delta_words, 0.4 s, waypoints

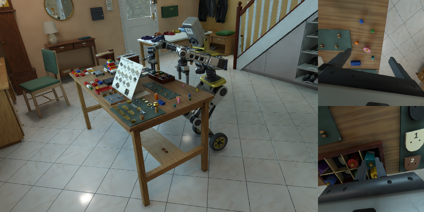R -115 730 2255, 2 100 1, -55 1 84, 25. L 133 627 1643, 0 100 0, 38 0 -93, 110. Base. Camera 1609, -4 45 89, 100 8 0

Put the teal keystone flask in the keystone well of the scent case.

R down 8 close 24 L right 0 B500500500
